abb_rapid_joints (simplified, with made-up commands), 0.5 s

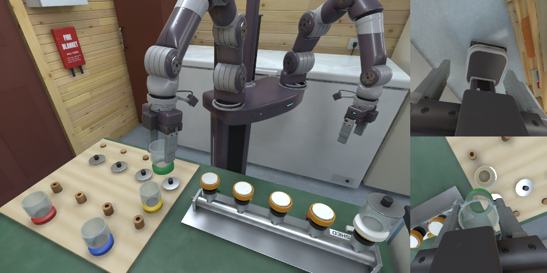R joints 61 6 25 98 -4 40 13, 247 -544 199, 5 -18 -98, -95 -32 1, 58. L joints -9 15 26 109 0 29 10, 392 134 95, 0 0 -100, 0 -100 0, 94. Torso joints 665. Base. Camera 695 -672 537, -72 42 -54, 51 86 -2
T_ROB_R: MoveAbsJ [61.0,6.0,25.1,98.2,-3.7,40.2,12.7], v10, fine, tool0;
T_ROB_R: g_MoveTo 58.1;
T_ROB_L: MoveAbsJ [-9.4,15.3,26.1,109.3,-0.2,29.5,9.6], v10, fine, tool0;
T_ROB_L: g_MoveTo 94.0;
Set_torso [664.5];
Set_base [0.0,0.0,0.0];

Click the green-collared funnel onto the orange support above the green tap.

T_ROB_R: MoveAbsJ [44.0,2.5,24.8,101.1,-0.5,41.3,0.8], v300, fine, tool0;
T_ROB_R: g_MoveTo 48.7;
T_ROB_L: MoveAbsJ [-9.4,15.2,26.1,109.3,-0.1,29.4,9.5], v10, fine, tool0;
Set_base [0.0,0.1,0.0];
